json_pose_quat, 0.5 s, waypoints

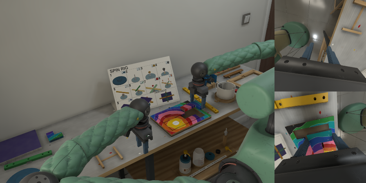R 550 -290 92, -1 1 -100, -98 19 1, 78. L 498 196 113, 0 0 -100, 98 -21 0, 45. Base. Camera -146 741 889, 66 -56 -50, -67 -73 -7
{"right": {"position": [0.550, -0.290, 0.092], "rotation": [0.000, 0.638, -0.770, -0.004], "gripper": 0.078}, "left": {"position": [0.498, 0.196, 0.113], "rotation": [0.000, -0.778, -0.628, -0.001], "gripper": 0.045}, "base": [0.000, 0.000, 0.000]}

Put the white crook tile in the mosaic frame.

{"right": {"position": [0.549, -0.295, 0.051], "rotation": [0.002, 0.632, -0.775, -0.003], "gripper": 0.068}, "left": {"position": [0.499, 0.196, 0.113], "gripper": 0.044}, "base": [0.000, 0.000, -0.001]}
